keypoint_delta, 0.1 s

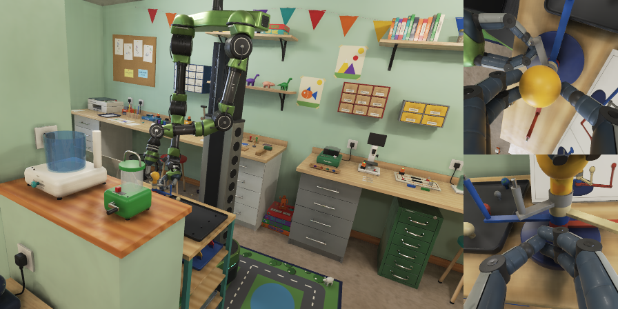R -307 649 1381, -31 37 -88, -94 0 33, 0, tips 0 -3 144, 12 5 146, -12 5 146. L -350 565 1349, 8 97 24, -28 25 -93, 41, tips 0 30 144, 12 -30 147, -12 -28 146. Base. Camera 1443, 3 29 96, 99 -11 0

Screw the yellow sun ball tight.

R500502501504502498495502501t500501500i500499500m500499500 L490499507507497509533506462t500490498i500510498m500506499 B500500500
